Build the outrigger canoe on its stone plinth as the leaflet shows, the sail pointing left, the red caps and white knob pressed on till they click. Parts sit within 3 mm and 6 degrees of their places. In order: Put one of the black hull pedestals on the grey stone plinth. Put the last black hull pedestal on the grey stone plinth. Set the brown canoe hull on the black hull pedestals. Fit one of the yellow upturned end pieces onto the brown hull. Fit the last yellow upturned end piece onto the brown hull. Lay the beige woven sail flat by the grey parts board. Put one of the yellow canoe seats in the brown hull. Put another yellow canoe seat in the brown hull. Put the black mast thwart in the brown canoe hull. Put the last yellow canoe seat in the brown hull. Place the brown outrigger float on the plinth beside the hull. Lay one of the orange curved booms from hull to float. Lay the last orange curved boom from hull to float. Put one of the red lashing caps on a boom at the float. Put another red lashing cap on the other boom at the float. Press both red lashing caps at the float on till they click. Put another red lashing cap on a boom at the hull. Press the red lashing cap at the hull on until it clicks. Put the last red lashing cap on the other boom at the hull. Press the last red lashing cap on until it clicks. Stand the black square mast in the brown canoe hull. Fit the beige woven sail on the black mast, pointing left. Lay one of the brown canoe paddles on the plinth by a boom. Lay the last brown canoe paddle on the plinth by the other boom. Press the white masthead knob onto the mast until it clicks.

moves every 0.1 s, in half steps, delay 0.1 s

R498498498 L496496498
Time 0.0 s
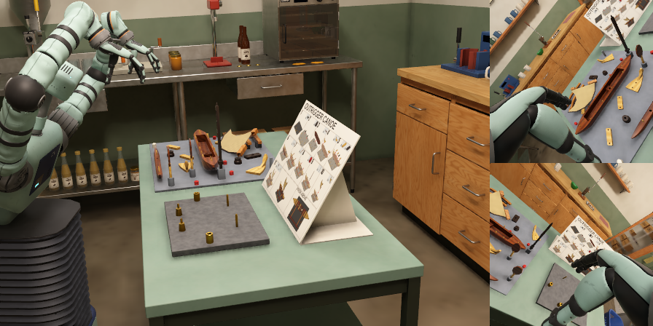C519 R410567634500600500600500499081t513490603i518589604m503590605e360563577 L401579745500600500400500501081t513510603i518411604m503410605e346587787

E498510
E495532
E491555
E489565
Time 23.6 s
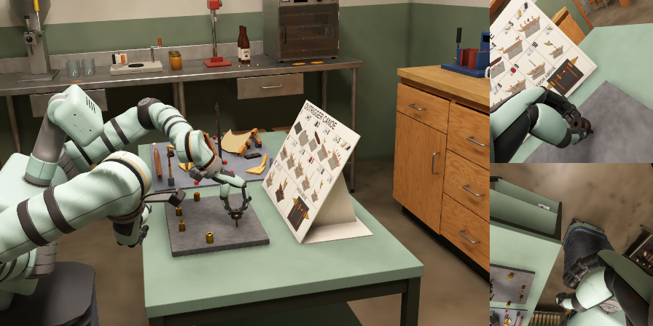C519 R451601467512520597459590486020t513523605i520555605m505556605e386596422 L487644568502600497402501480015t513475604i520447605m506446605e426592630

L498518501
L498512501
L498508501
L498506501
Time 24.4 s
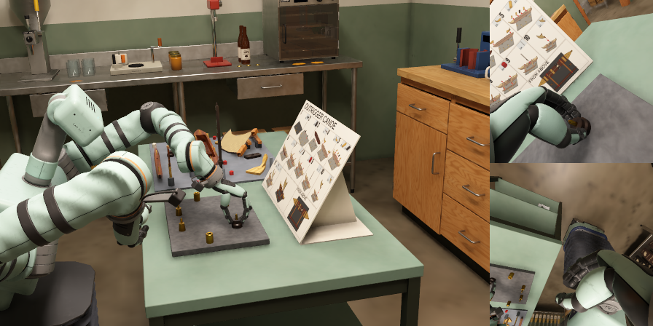C519 R451601467512520597459590486020t513523605i520555605m505556605e386596422 L487649568502600497402501480015t513475604i520447605m506447605e427594630

Lt500495499i500502500m499502500
Lt500498500i500501500m500501500
Lt500501500i500499500m500499500
Lt500501500
Lt500502500i500498500m500498500
Lt500502500i500497500m500497500
Lt500506500i500494500m500493500
Lt500506500i500494500m500492501
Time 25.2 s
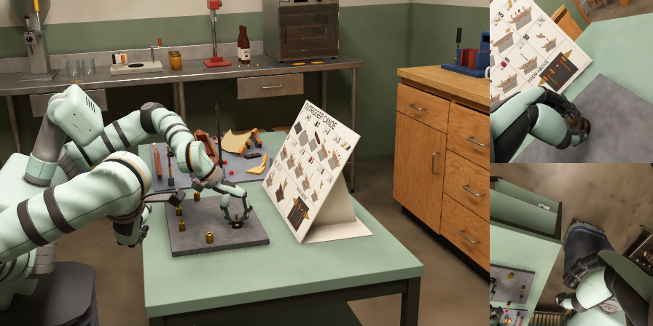C519 R451601467512520597459590486020t513523605i520555605m505556605e386596422 L487650568502600497402501480021t513478605i520444606m505444605e427594630

Lm500496501
Lm500499500
hold
hold
L498494501
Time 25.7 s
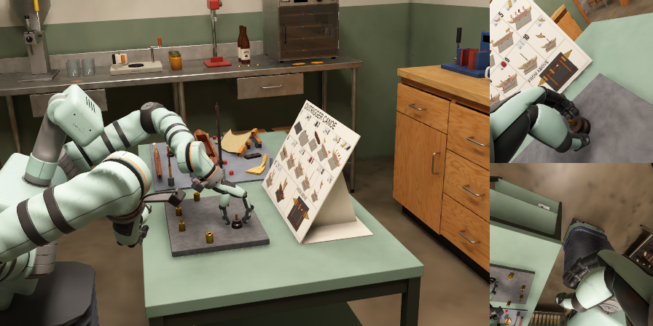C519 R451601467512520597459590486020t513523605i520555605m505556605e386596422 L487650568502600497402501480031t513483605i520439606m505439605e427594630

L498482501
L497464503t500502500i500498500m500498500
L496440505
L493420510
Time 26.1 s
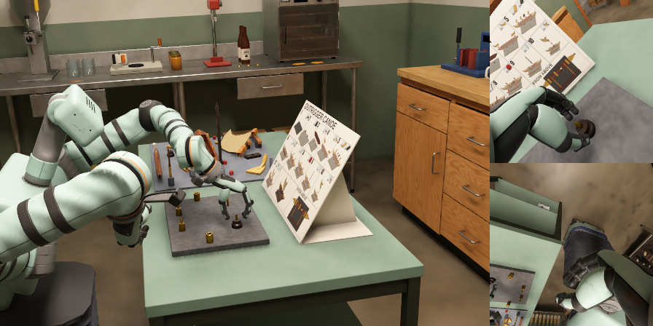C519 R451601467512520597459590486020t513523605i520555605m505556605e386596422 L487642569502600497402501480034t513484605i520438606m505437605e425591631

L486410525
L482410540
L477418558
L471432571
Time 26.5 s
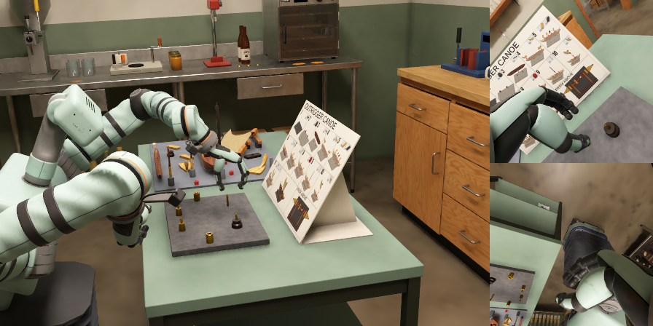C519 R451601467512520597459590486020t513523605i520555605m505556605e386596422 L484626575502600497402501480035t513485605i520437606m505437605e420585634

L465446582
L464456587501498502500
L463466591
L462474593502500501500
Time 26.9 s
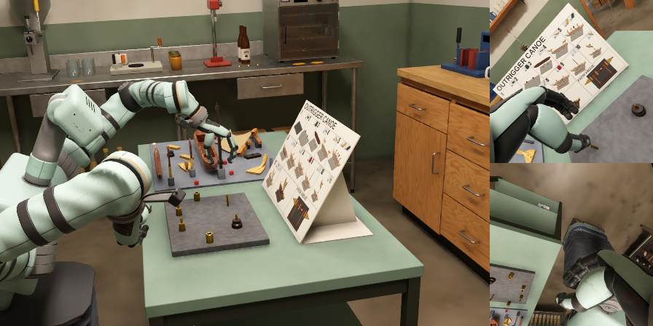C519 R451601467512520597459590486020t513523605i520555605m505556605e386596422 L477615593502600497402501479035t513485605i520437606m505437605e410582647

L461480597
L461486597
L461490597
L461492597501500502500
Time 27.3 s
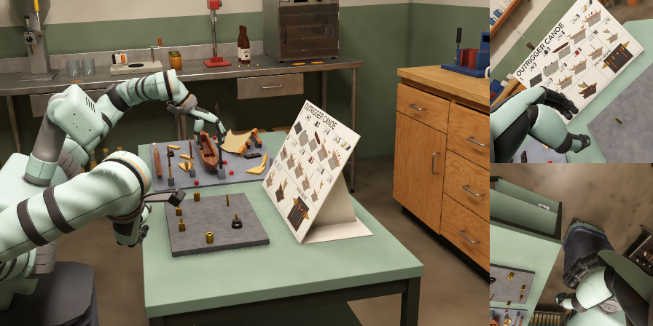C519 R451601467512520597459590486020t513523605i520555605m505556605e386596422 L469611614502600498402502480035t513485605i520437606m505437605e396585661

L461494597
L461494597
L461496597
L461496597
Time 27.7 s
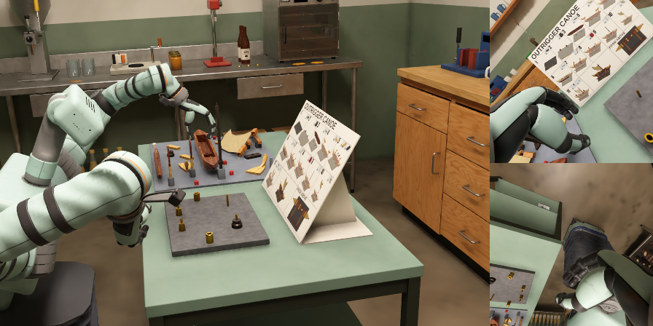C519 R451601467512520597459590486020t513523605i520555605m505556605e386596422 L460610635502600498402501480035t513485605i520437606m505437605e381591671

L462496595
L462498593
L462498595
L460496594502500501500
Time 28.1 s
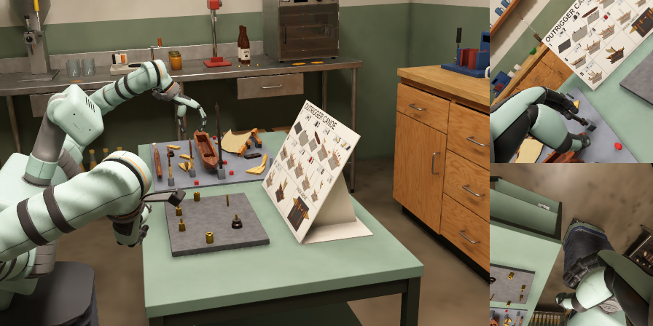C519 R451601467512520597459590486020t513523605i520555605m505556605e386596422 L451610658501600498402501480035t513485605i520437606m505437605e364599677

L460498594
L462500593
L462500593501498502500
L462502595
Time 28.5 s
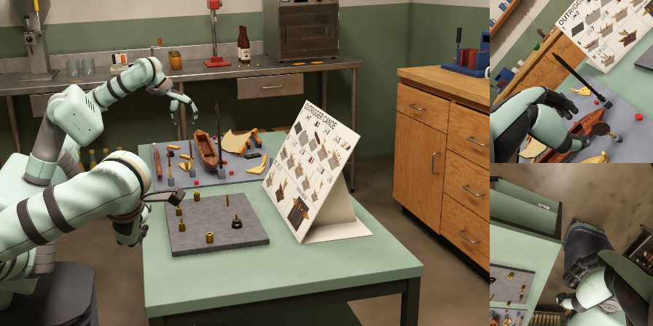C519 R451601467512520597459590486020t513523605i520555605m505556605e386596422 L443611677501600498402501480035t513485605i520437606m505437605e356602678

L460504594502500501500
L460506593
L462510593e493512502
L462514593
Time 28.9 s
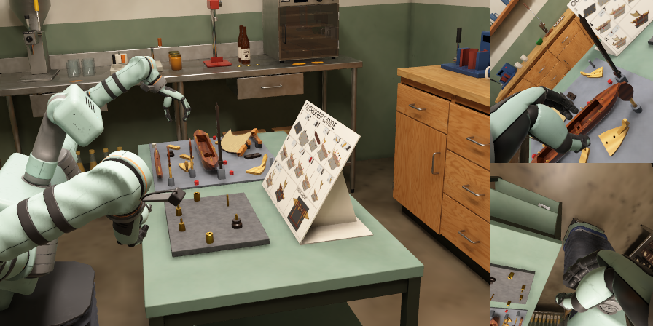C519 R451601467512520597459590486020t513523605i520555605m505556605e386596422 L435612698501600498402500480035t513485605i520437606m505437605e350603678

L463518591
L463526589
L465536583504498501500
L467548576
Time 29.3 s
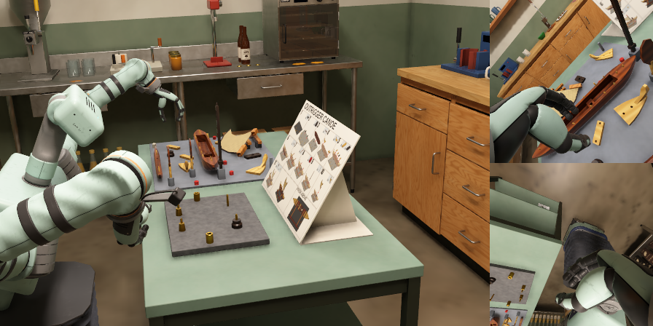C519 R451601467512520597459590486020t513523605i520555605m505556605e386597422 L426620720500600499402500480035t513485605i520437606m505437605e349605678

L473564565
L481574551
L487574531502500501500
L492566514
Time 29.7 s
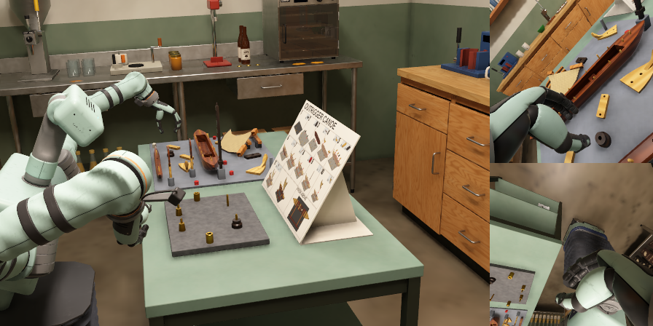C519 R451601467512520597459590486020t513523605i520555605m505556605e386597422 L421636732500600499402500480035t513485605i520437606m505437605e349606678

L497550503
L498532499
L498514499
hold
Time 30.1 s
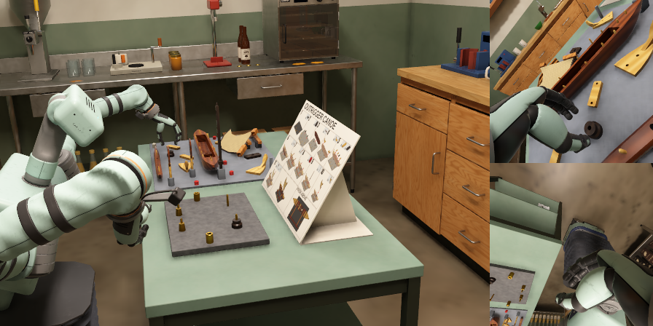C519 R451601467512520597459590486020t513523605i520555605m505556605e386597422 L421644733500600500402500479035t513485605i520437606m505437605e347607678

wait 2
L499496498
hold
L500496494
L500498492
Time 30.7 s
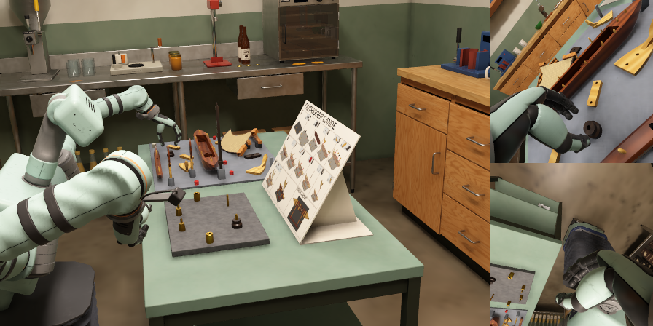C519 R451601467512520597459590486020t513523605i520555605m505556605e386597422 L421644733500600500402500479035t513485605i520437606m505437605e347607678

L500510494
L499522498
L499526498
L499522498
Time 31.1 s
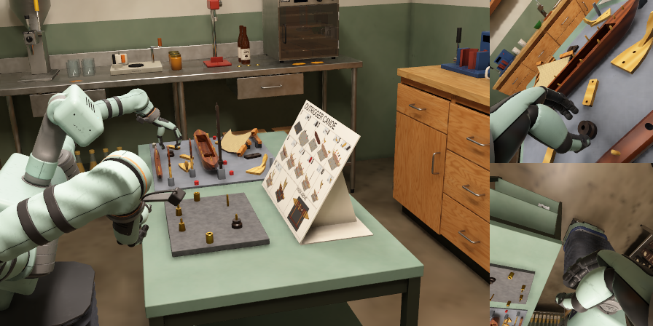C519 R451601467512520597459590486020t513523605i520555605m505556605e386597422 L421649732500600500402500479035t513485605i520437606m505437605e346607678

L498516499
L498510499
L498504499
hold
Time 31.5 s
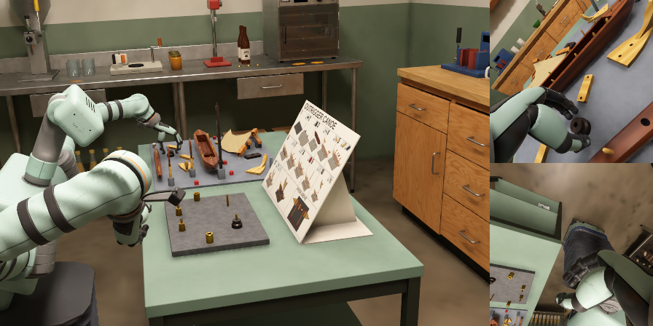C519 R451601467512520597459590486020t513523605i520555605m505556605e386597422 L421652732500600500402500479035t513485605i520437606m505437605e346608678

hold
Lt500496500i500504500m500503500
Lt500494500i500506500m500505500
Lt500494500i500506500
Lt500495500i500506500m500505500
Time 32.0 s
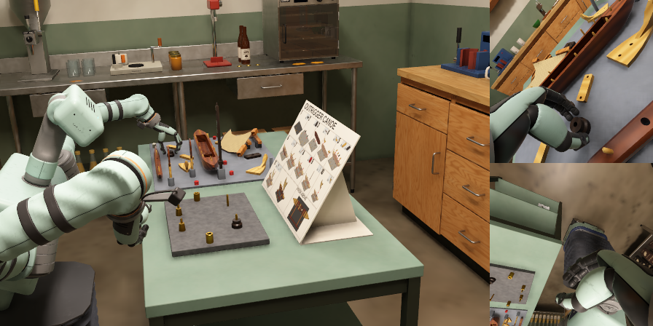C519 R451601467512520597459590486020t513523605i520555605m505556605e386597422 L421652732500600500402500479027t513481605i520441606m505440605e346608678

Lt500495500i500506500m500505500
Lt500495500i500506500m500505500
Lt500495500i500507500m500505500
Lt499500500m500505500
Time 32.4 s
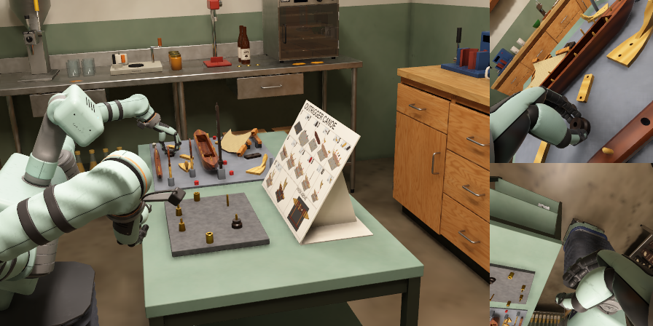C519 R451601467512520597459590486020t513523605i520555605m505556605e386597422 L421652732500600500402500479016t513476605i521448606m505445605e346608678

Lt500496499i499503499m500501499
Lt501490497i499503498m500502498
Lt502486496i499503498m500503498
L499490498i499504498
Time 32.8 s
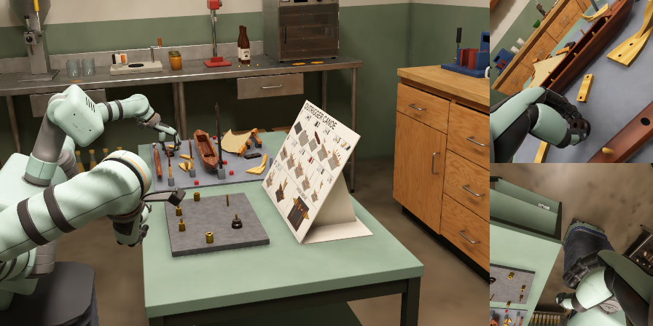C519 R451601467512520597459590486020t513523605i520555605m505556605e386597422 L421652732500600500402500479015t513475605i521449606m506446605e346608678

L499484498i499506498m499506498
L498480499t501489497m499507497
L498476499
L499474498
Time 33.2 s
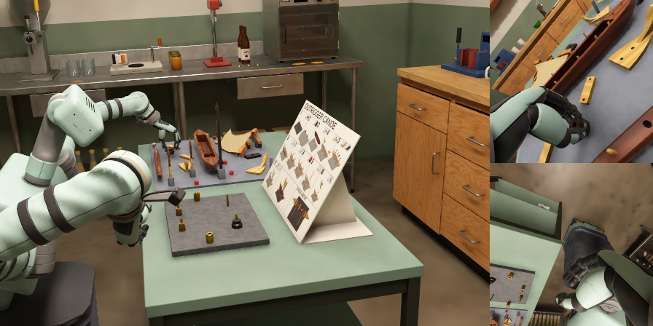C519 R451601467512520597459590486020t513523605i520555605m505556605e386597422 L421648732500600500402500479014t513474604i521450605m505445605e346607678

L499478498
L498486499
hold
L499496498
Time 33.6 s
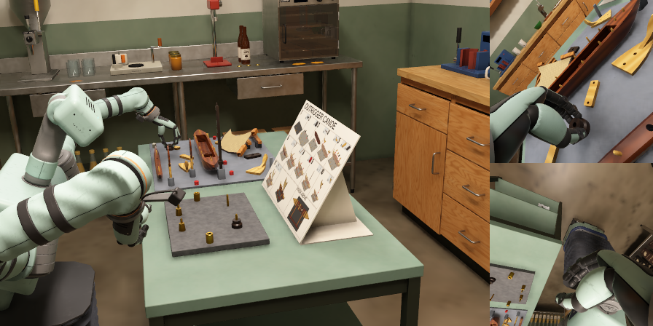C519 R451601467512520597459590486020t513523605i520555605m505556605e386597422 L421646732500600500402500479014t513474604i521450605m505446605e347607678

L499496498
L499492498
L499474496t501491498i498505499m500506498
L498452491t501492498m500505498
L497428474i499504499
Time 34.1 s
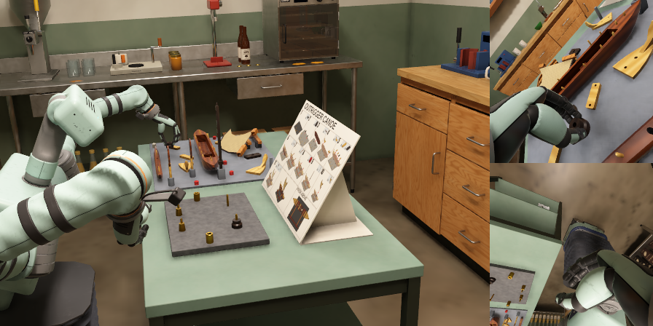C519 R451601467512520597459590486020t513523605i520555605m505556605e386597422 L421642731500600500402500479014t513474605i520449606m505446605e347607678

L497416453501500498500t501492498
L501422432t501493498
L505436414e478504496
L509452405m500503499
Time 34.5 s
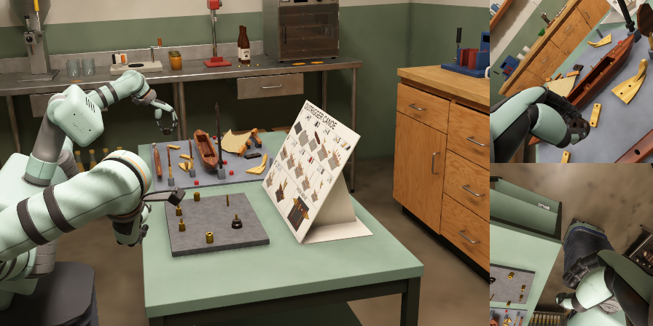C519 R451601467512520597459590486020t513523605i520555605m505556605e386597422 L422626719501600501402501479014t513475605i520449606m505447605e343606677

L515464400500502500500
L518476397
L522482396
L526488397498500499500
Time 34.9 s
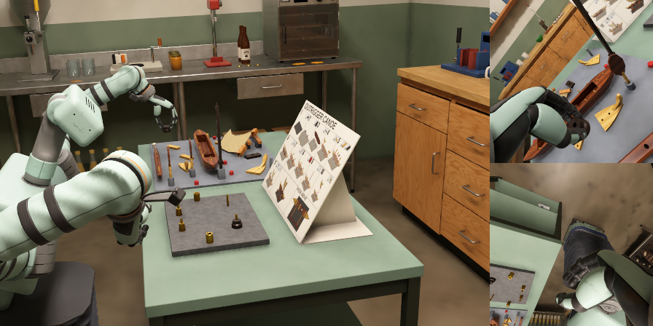C519 R451601467512520597459590486020t513523605i520555605m505556605e386597422 L427619695501600502402501480014t513475605i520450606m505446605e338606675

L531490396e519498506
L533494397
L536496398499502498500
L538498401
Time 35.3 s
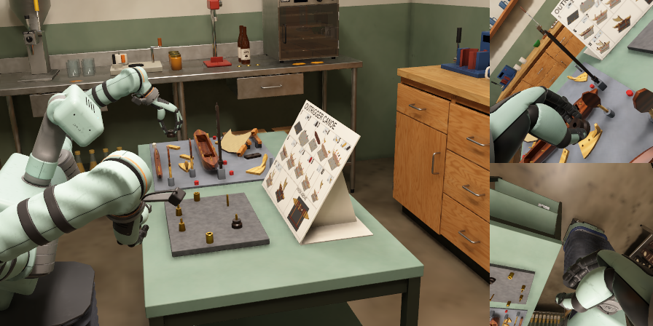C519 R451601467512520597459590486020t513523605i520555605m505556605e386597422 L433618675501600502402502479014t513475605i520450606m505446605e341605676

L538496401
L542498402
L545498405
L547498405499500498500
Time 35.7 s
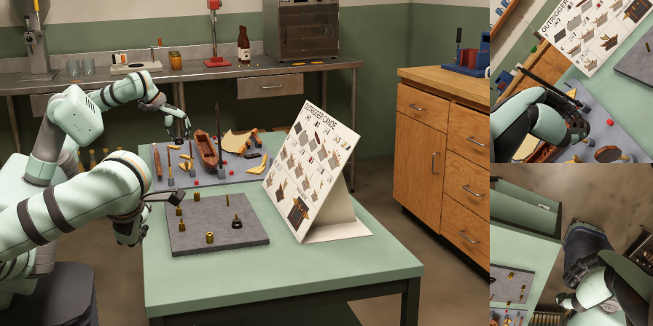C519 R451601467512520597459590486020t513523605i520555605m505556605e386597422 L443618654502600502402502480014t513475605i520450606m505446605e354602677

L547500405
L548500408e597482483
L551502411
L553504411
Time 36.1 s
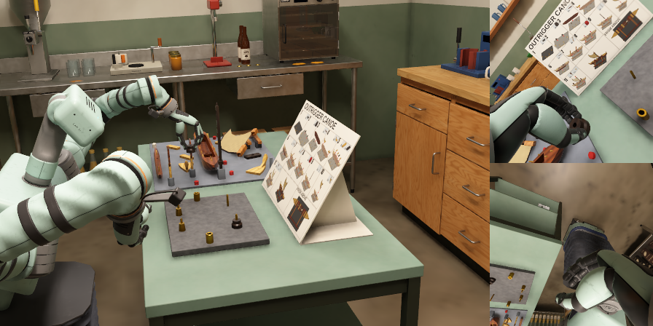C519 R451601467512520597459590486020t513523605i520555605m505556605e386596422 L456619631502600502402503480014t513475604i520450606m505446605e379597674

L557508413
L560514418
L562520423499500496500
L563532429
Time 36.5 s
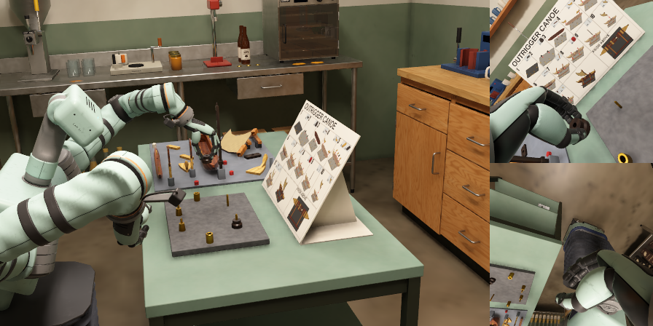C519 R451601467512520597459590486020t513523605i520555605m505556605e386596422 L470622612503600502402503479014t513475604i520450606m505446605e400595664

L558546438
L544556459
L525560478
L508550494
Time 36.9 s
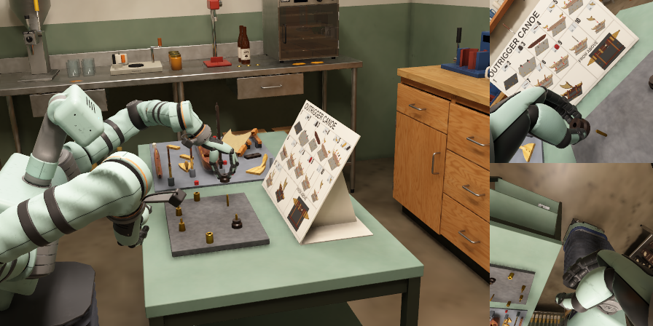C519 R451601467512520597459590486020t513523605i520555605m505556605e386596422 L480634602503600502402504479014t513475604i520450606m505446605e412600657

L500534500501502498500
L497516503
hold
L498498501
